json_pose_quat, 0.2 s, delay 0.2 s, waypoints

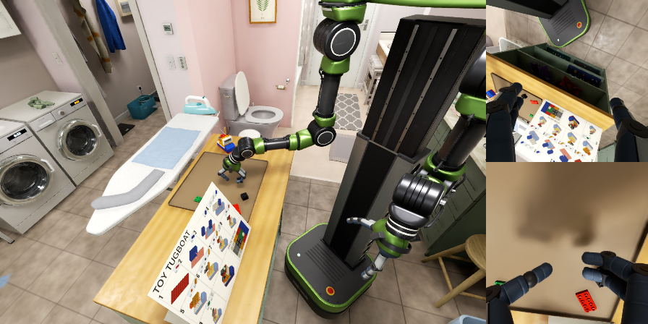R 437 -417 60, 3 -3 -100, -78 62 -5, 39, tips 0 -28 129, 12 28 130, -12 27 130. L 360 212 265, 4 -40 -92, 56 77 -31, 126, tips 0 75 145, 12 -74 147, -12 -74 147. Base. Camera 787 325 880, -37 -66 -65, -84 54 -6
{"right": {"position": [0.437, -0.417, 0.060], "rotation": [0.008, -0.434, 0.901, -0.023], "gripper": 0.039, "thumb": [0.000, -0.028, 0.129], "index": [0.012, 0.028, 0.130], "middle": [-0.012, 0.027, 0.130]}, "left": {"position": [0.360, 0.212, 0.265], "rotation": [0.078, 0.285, 0.937, -0.188], "gripper": 0.126, "thumb": [0.000, 0.075, 0.145], "index": [0.012, -0.074, 0.147], "middle": [-0.012, -0.074, 0.147]}, "base": [0.000, 0.000, 0.000]}

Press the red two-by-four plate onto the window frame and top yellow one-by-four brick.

{"right": {"position": [0.470, -0.346, 0.049], "rotation": [0.008, -0.518, 0.855, -0.016], "middle": [-0.012, 0.028, 0.130]}, "left": {"position": [0.360, 0.211, 0.265], "rotation": [0.077, 0.279, 0.939, -0.183]}}
